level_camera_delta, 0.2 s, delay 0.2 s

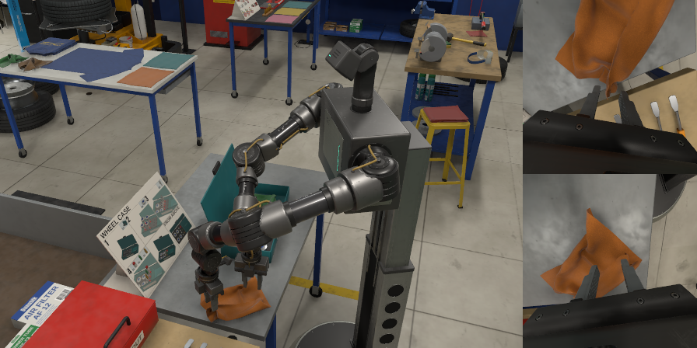R -51 1261 1239, 0 100 0, 98 0 -22, 40. L -187 1254 1150, 0 100 0, 55 0 -84, 34. Base. Camera 2168, -1 54 84, 100 2 0

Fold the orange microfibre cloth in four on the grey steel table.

R502469509500466499497 L494473511500509500500 B500500500
